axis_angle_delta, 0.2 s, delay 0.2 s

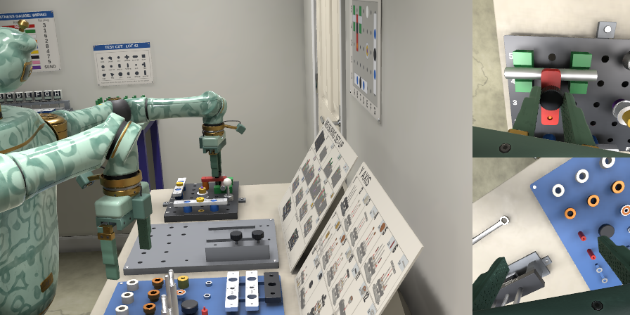R 447 -238 167, -1 0 -100, 17 99 0, 110. L 451 601 62, 0 0 -100, -8 -100 0, 26. Base. Camera 785 -1147 599, -15 95 -27, 99 14 -6

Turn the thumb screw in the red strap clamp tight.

right position: 0.0 0.0 0.0
left position: 0.0 0.0 0.6; rotation: -0.18 0.15 -0.97 0.4; gripper: 0.0
